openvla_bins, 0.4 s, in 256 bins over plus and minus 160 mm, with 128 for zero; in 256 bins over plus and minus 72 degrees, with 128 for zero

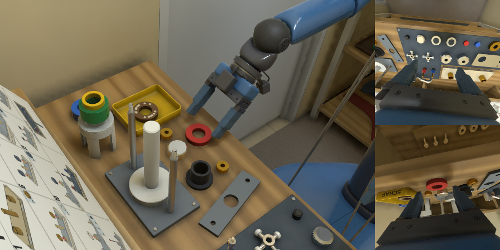R 39 -9 914, -60 77 20, 62 61 -50, 74. L 303 140 604, -29 75 59, 54 64 -55, 94. Base. Camera 703, 6 -68 -73

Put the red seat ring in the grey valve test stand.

117 143 132 128 128 128 200 128 128 128 128 128 128 255 128 128 128
